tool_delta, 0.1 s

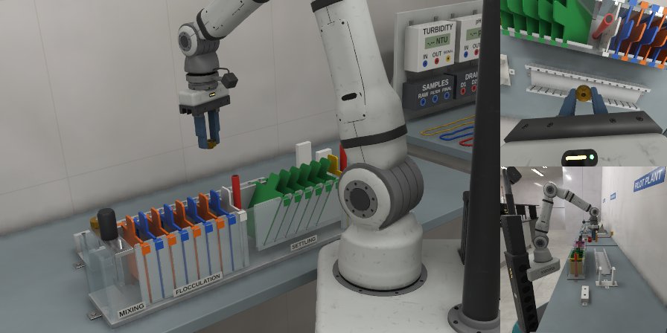R -117 387 1229, 1 100 0, -65 0 -76, 27. Base. Camera 1422, -2 35 94, 100 7 0

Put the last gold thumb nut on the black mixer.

R511538499499500480473 B500500500
